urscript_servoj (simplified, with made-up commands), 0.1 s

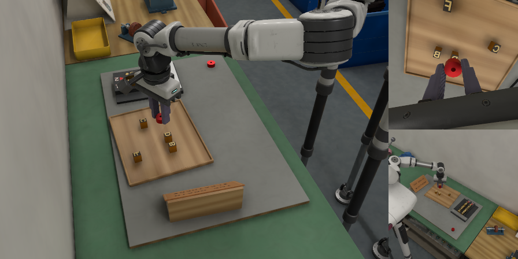R joints -56 110 100 107 73 75 -81, 726 31 119, 1 0 -100, 56 -83 1, 26. Torso joints 627. Base. Camera 822 780 772, -17 -71 -68, -96 26 -3
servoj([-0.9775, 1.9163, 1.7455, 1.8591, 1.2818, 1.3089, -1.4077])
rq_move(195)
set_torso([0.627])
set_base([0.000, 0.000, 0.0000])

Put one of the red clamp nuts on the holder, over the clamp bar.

servoj([-0.9081, 1.8987, 1.7074, 1.9483, 1.3123, 1.3208, -1.7803])
rq_move(254)
